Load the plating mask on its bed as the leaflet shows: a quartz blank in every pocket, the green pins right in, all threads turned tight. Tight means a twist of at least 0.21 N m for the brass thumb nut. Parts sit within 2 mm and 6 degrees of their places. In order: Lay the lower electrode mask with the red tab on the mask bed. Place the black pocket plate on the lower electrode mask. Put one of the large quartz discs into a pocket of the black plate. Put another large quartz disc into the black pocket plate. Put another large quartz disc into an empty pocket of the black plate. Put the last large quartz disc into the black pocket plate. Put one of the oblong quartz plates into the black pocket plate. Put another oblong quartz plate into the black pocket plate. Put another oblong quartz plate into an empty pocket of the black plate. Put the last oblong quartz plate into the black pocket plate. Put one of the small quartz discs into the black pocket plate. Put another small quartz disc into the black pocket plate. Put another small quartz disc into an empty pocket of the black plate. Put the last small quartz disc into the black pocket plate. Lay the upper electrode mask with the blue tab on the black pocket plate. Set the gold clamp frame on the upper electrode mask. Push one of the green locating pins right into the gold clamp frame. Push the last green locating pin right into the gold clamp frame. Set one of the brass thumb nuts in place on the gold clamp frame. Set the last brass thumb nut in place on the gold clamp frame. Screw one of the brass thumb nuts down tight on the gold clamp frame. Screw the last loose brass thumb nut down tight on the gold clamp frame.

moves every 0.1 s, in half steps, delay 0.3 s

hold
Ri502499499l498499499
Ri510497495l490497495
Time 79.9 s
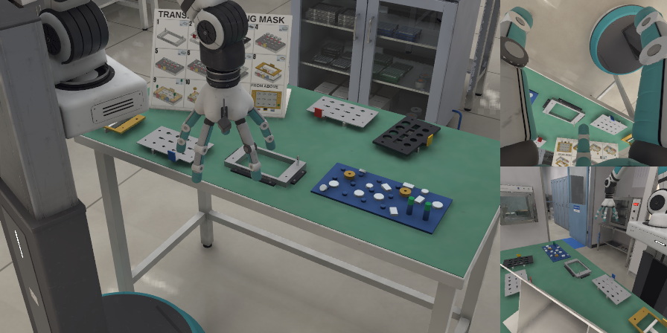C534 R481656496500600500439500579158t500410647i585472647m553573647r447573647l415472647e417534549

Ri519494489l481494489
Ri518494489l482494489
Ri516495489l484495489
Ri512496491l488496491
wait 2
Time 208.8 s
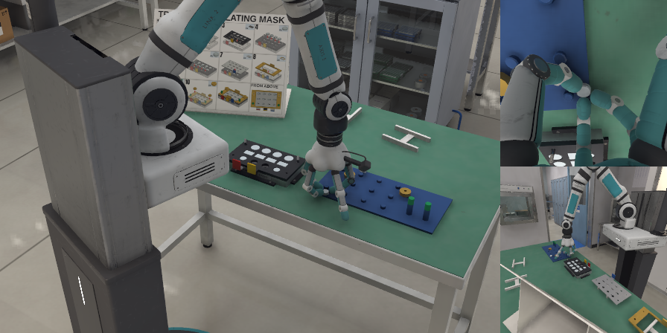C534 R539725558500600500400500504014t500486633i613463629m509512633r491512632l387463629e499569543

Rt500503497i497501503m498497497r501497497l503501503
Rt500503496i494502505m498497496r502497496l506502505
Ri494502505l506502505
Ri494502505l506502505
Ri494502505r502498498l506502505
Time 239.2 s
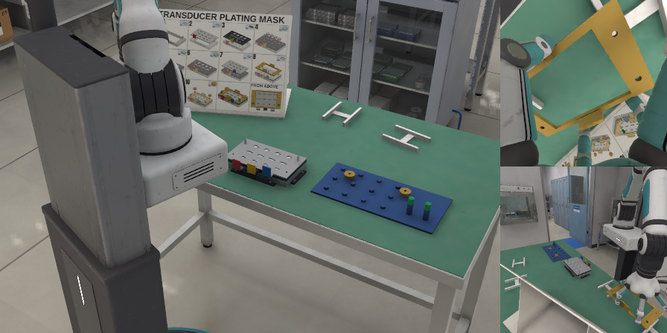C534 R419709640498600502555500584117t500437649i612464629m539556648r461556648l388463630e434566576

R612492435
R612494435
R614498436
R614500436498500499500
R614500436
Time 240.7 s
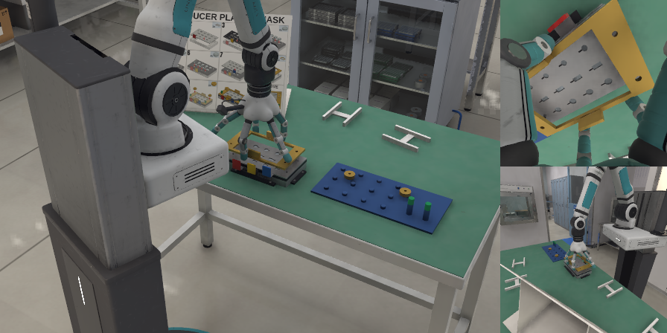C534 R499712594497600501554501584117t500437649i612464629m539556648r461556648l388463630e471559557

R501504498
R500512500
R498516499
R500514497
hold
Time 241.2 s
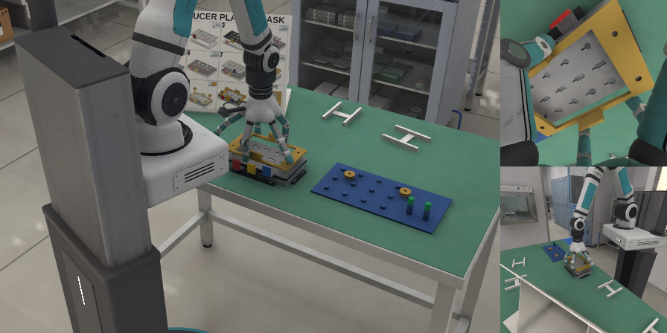C534 R499714594498600501554501584117t500437649i612464629m539556648r461556648l388463630e472560558

R500500497
hold
hold
hold
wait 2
R500502497
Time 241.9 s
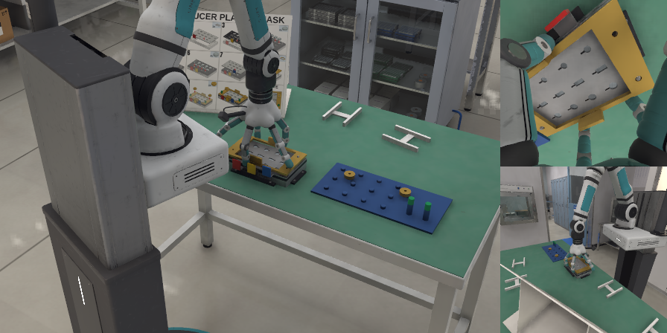C534 R499716594498600501554501584117t500437649i612464629m539556648r461556648l388463630e474561560

R500508497
hold
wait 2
R500500497
R500502497
R500500497498500499500
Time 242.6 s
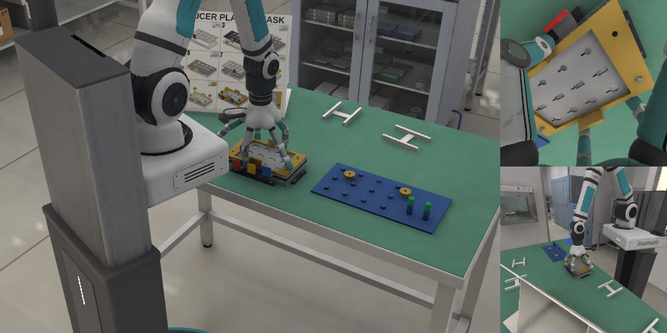C534 R499717594498600501554501584117t500437649i612464629m539556648r461556648l388463630e474562561

hold
hold
Rt500510500m498494500r502494500l498500498
Rt500503500m499498500r501498500l499500499
R500496497t500499500m500501500r499500500l499500500
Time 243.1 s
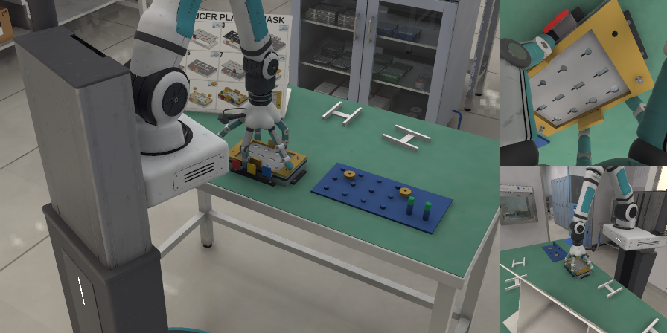C534 R499717594498600500554501584118t500437649i612464629m539556648r461556648l388463630e474562561

Rr499500500
R500496497t500499500m501501500r499501500
R500492497l500500501
R500472497t500497500m503502500r498503500l502500502
R500452497t500492499m504504500r496504500l499500500
R500446497t500491498i501500500m504504499r495504499
R500452497t500493498i500500501
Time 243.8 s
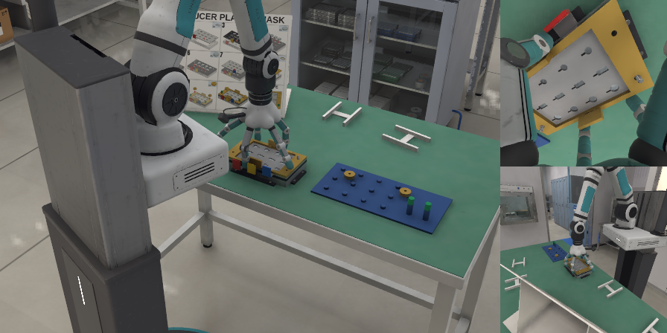C534 R499716594498600500554501584122t500435649i612464629m540558648r460558648l388463630e473560559

R498472499i500499500m501501499
Rm500499499r500500499
R501498498m500499500
hold
hold
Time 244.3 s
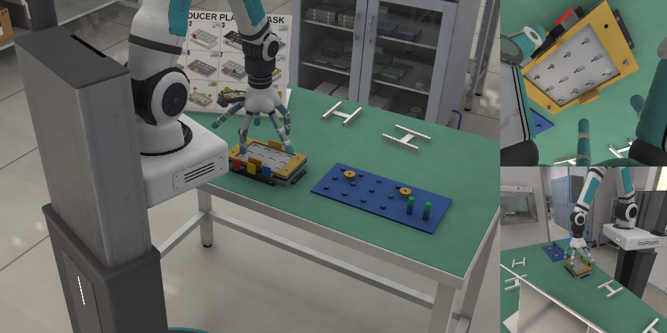C534 R499705594498600500554501584136t500425647i612463629m544562647r455562647l388464630e467556552

hold
Rt500496499m503503500r498503500
Rt500492500m505506500r496506501
Rt500490500m506508500r494508500
Rt500490500m506509500r494508500
Rt500493500
hold
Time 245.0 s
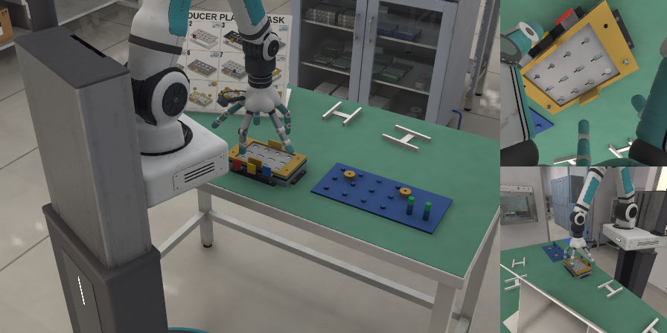C534 R499705594498600500554501584146t500419647i612463629m548566647r453566647l388464630e467556552

Rr499501500
hold
hold
R512484489502502501500t500504500m498497500r502496500
R528470479t500507500m496494500r505493500
R544472466500504500500t500510500m495492500r506492500
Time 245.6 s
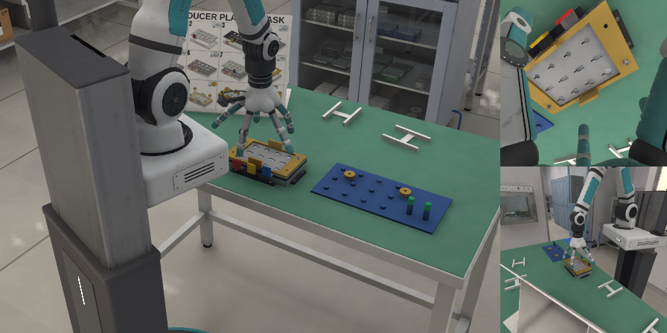C534 R499705594498600500554501584158t500410647i612463629m553573647r447573646l388464630e467556552

R555482460498508499500t500510500m494492500r506492500
R562488458498508499500t500509500m494492500r506492500
R562490458501506498500t500506499m494492499r506491500
R560492456501506498500t500505499m494492499r507491500
R560494456498508499500t500506500m494492500r507491500
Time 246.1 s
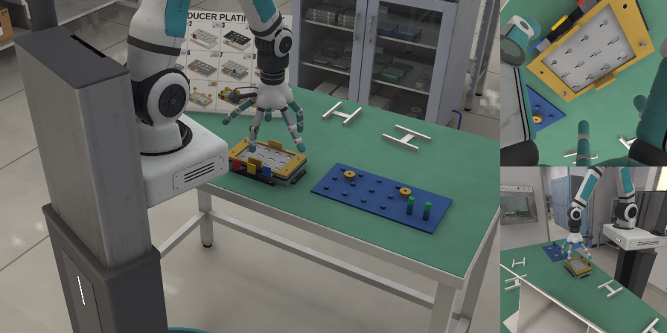C534 R510700587498600500558501581140t500422647i612463629m546563647r455563647l388464630e469554546

R562496458498508499500t500507500m494491500r507491500
R562496458498506499500t500508500m493491500r507491500
R560498456498506499500t500508500m493490500r507490500
R562498458500508497500t500508500m493491500r507490500
R562498458501508498500t500508500m493491500r507490499
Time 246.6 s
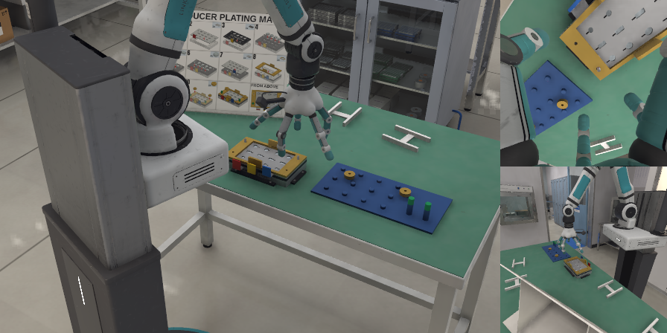C534 R527698576498600501563500578111t500433647i612463629m537550647r465549647l388464630e476555542

R560500456500506500500t500508500m493490497r507491495
R560500456498506499500t500509500m493490493r507491491
R560500456498506499500t500510500m494491491r506491489
R560502459498506499500t500510499m494492490r506491491
R560504459500508497500t500511494m494492492r506492494
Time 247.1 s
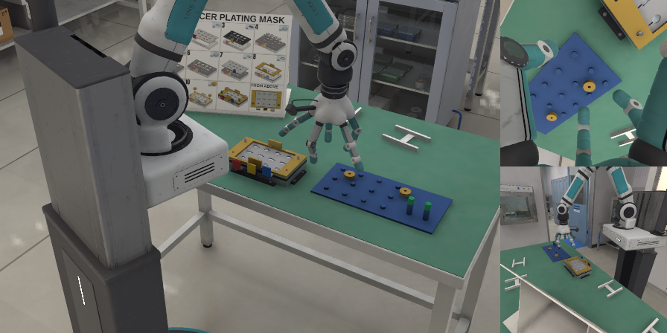C534 R544699564499600501568500574078t500445647i612463629m526536645r475534644l388464630e484559539

R560504456500508497500t500511490m494492495r506491497
R560504456498506499500t500511488m494491498r504495499
R559506458500506500500t500510492m497495500r503496500
R560508459500508500500t500510496m497496500r503496500
R559510458498508499500t500508499m497497500
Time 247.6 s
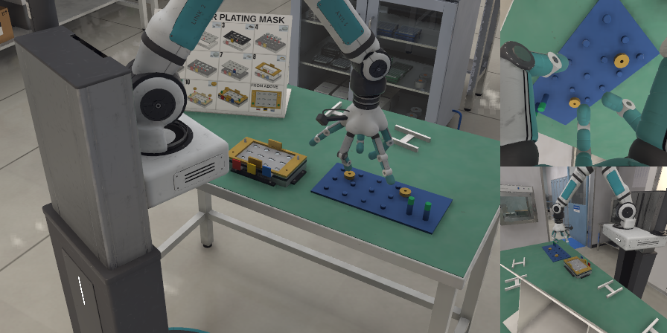C534 R561700553499600500573500569045t500463639i612463629m516523633r485521633l388464630e494564535

R557512459500506497500t500506500
R557518459500506497500t500505500
R555522462498506499500t500502499m500499499
R543530471498506499500t500504497i499501502m498497498r502497498l500500499
R529532480t500502500i500501500m500499500r500499500l499500499
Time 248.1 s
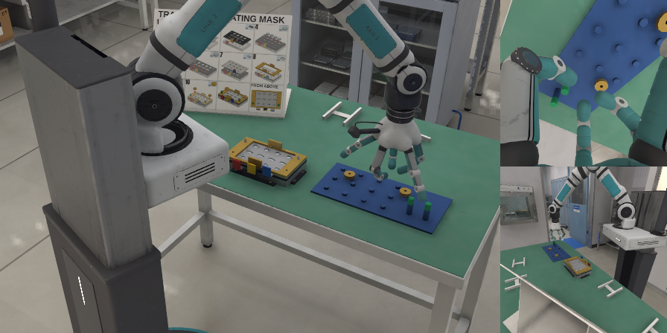C534 R577703542500600500577500564028t500476633i612463629m512517633r488517633l388464630e505572531

R515520489t500501500m499499500r500499500
R503504497501500498500t500503498i496501503m498497498r502497498l499500499
Rt500501500i501499499m501501500r500501500l496499496
Rt500500501r499502501
Rl496498496
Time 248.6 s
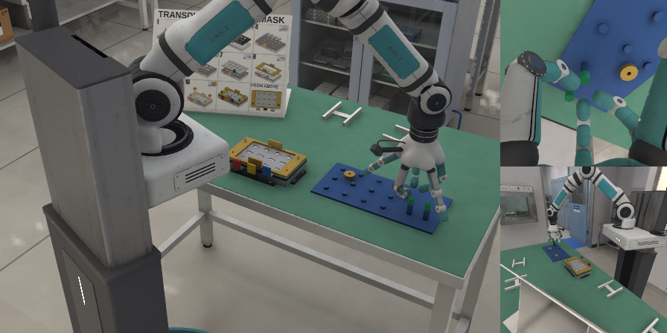C534 R586710536500600500579500562023t500480632i612464630m511515632r489515632l390465632e511578529

Rr499501501
hold
R497498500
hold
hold
R497514500
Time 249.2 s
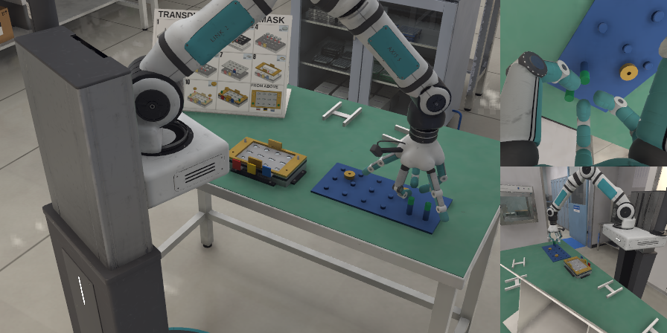C534 R586710536500600500579500562024t500480632i613463629m512516632r488516632l388463630e511578529

R496530502
R499534502
R500524500
R497512500
R497502500
hold
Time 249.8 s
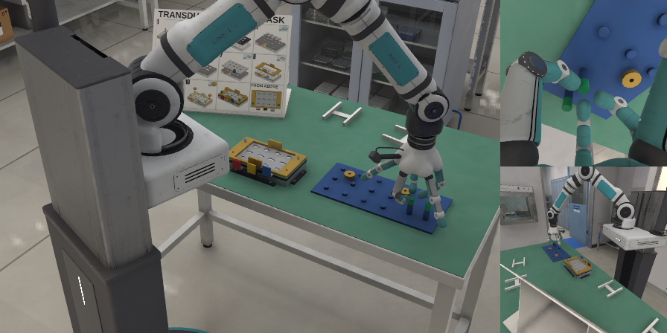C534 R586716537500600500579500562024t500480632i613463629m512516632r488516632l388463630e514581530

R498498499
Rt500502500m499499501r501499500l499500499
Rt500505500m497497500r503496500
Rm497496500
Rt500505500m497496500r503496500
Rt500505500m497496500r503496500
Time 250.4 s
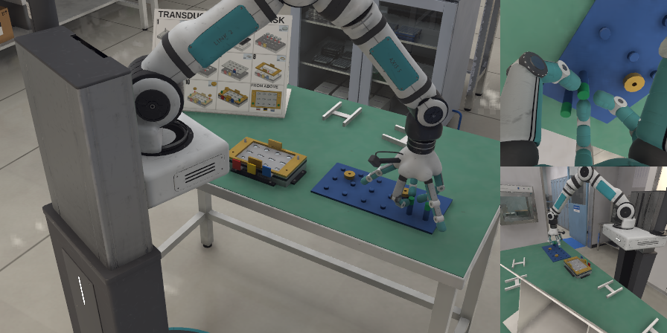C534 R586717537500600500579500562021t500482633i613463629m511515633r489515633l389464631e514582530

Rt500505500m497496500r503496500
Rt500501500m500499500r500499500
Rt500502498i498501502m499498498r501498498l499500499
Rt500503496i495502504m498497496r502497496l502501502
Ri494502505m498497497l505502504
Rt500504497i494502505m498497498r503497498l505502504
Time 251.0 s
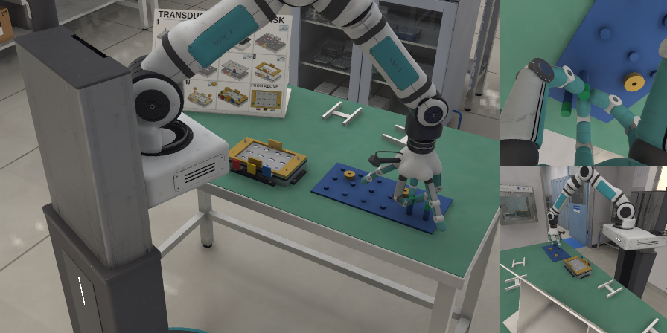C534 R586717537500600500579500562011t500487634i613463629m508511634r492511634l389464631e514582530

Rt500504498i494502505l505501504
Ri494502505l506502504
Ri494502504r502497498
R498488499i494502504l503501502
R498478499i494502504m497497498l504501503
